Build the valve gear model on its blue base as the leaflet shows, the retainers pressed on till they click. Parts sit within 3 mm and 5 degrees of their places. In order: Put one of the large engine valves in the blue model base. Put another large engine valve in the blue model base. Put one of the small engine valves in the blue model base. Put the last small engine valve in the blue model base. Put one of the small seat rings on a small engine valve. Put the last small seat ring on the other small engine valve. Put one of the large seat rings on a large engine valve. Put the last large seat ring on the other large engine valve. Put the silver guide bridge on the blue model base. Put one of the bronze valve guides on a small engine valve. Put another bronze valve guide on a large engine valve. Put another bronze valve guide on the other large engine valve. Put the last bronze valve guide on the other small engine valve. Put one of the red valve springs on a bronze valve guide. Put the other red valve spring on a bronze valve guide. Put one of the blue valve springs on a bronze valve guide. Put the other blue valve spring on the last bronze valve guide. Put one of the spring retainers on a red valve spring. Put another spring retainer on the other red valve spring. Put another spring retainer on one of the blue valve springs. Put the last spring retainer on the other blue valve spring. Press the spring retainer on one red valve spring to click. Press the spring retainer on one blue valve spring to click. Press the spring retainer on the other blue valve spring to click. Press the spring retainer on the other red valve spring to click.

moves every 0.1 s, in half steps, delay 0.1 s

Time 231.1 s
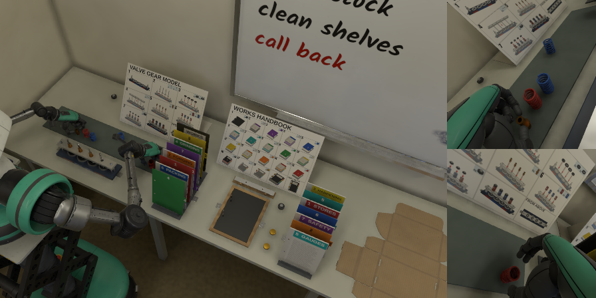C554 R424880510500600500565500576047t515516625i524578625m506578625r490540566l479539559e423827407 L330891557510599492418503444009t517472606i518438608m507457574r490460566l479460559e245829492

Lt500496500i501505500
Lt500496500i500505500
Li500505500
Lt500499499i500502498m500500499
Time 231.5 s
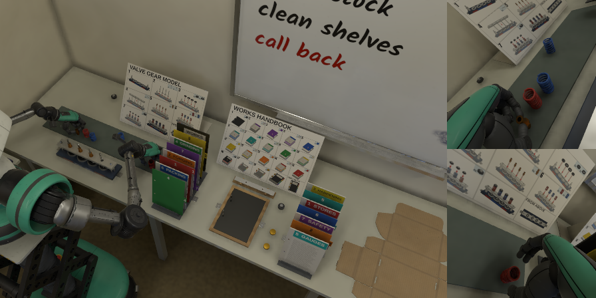C554 R424880510500600500565500576047t515516625i524578625m506578625r490540566l479539559e423827407 L330891557510599492418503444003t517468607i518443609m507457574r490460566l479460559e246829492

Lt501497498i501504497m500500497r500500498l500500498
Lt501496497r500500497
Lt501495498i501505498m500500497l501500497
Lt500496498m500500497r500500497
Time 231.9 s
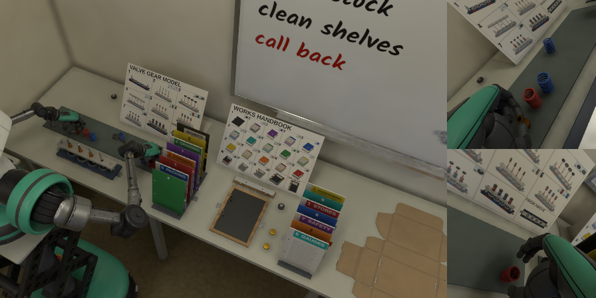C554 R424880510500600500565500576047t515516625i524578625m506578625r490540566l479539559e423827407 L330891557510599492418503443002t518467606i519444608m507457572r490460564l479460558e246829492

Li501506497m500500497r500500497l501500498
L499496498m500500497l500500498
L499488498m500500497r500500497l500500498
L501478497
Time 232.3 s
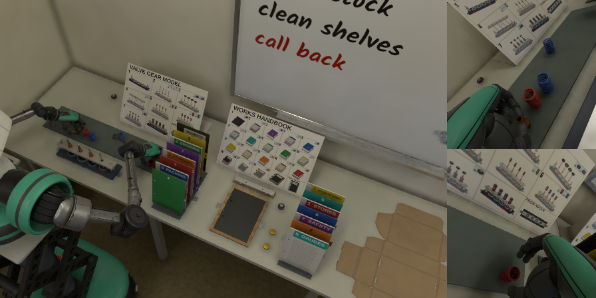C554 R424880510500600500565500576047t515516625i524578625m506578625r490540566l479539559e423827407 L330891557510599492418503444002t518467607i519443608m507456568r490460561l479460555e245829492

L509462491m500500497r500499497l500499498
L517452481
L529446466m500500497l500499498
L539444451
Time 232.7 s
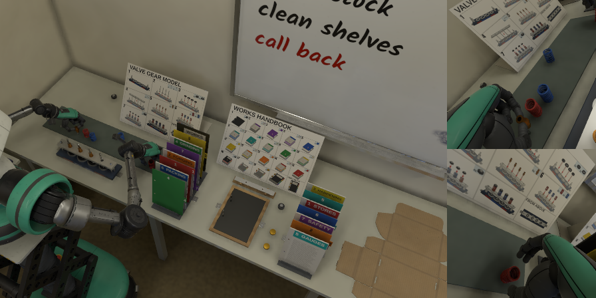C554 R424880510500600500565500576047t515516625i524578625m506578625r490540566l479539559e423827407 L332883554510599492418503443002t518467607i518443608m507456565r491460558l479459553e243827492

L551450438m500499498r499499499l500499498
L559456429499500498500
L564460424
L564462424500500500500m500499500r500499499
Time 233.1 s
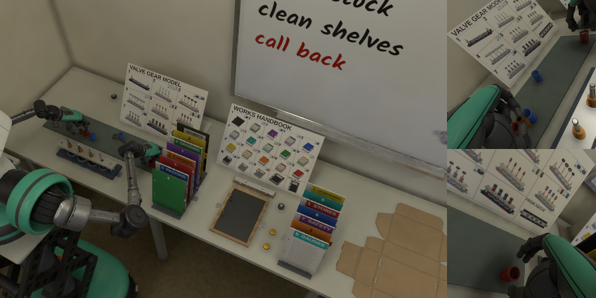C554 R424880510500600500565500576047t515516625i524578625m506578625r490540566l479539559e423827407 L342873543510599492418504443002t518467607i518443608m507456563r490459557l478458551e244828492

L564466424
L565466423502500499500
L565470423
L563474427
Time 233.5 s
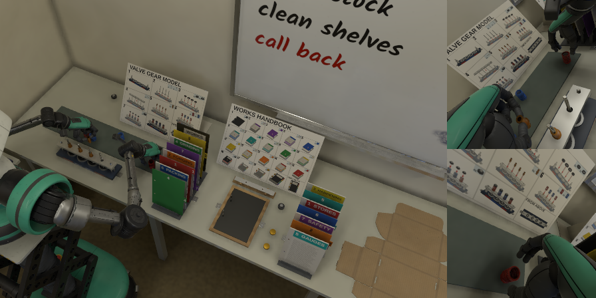C554 R424880510500600500565500576047t515516625i524578625m506578625r490540566l479539559e423827407 L358865524511599493418505443002t518467607i518443608m507455563r490458556l478458551e251833490

L554480436
L542486448
L527494465
L516498480
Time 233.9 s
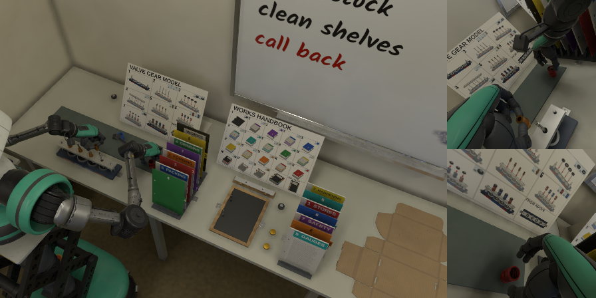C554 R425880510500600500565500576047t515516625i524578625m506578625r490540566l479539559e423827407 L368861511511599493418505443002t518467607i518443608m507455563r490458556l478458551e261837488

L507500492
hold
hold
L502500499499500498500
L502502499
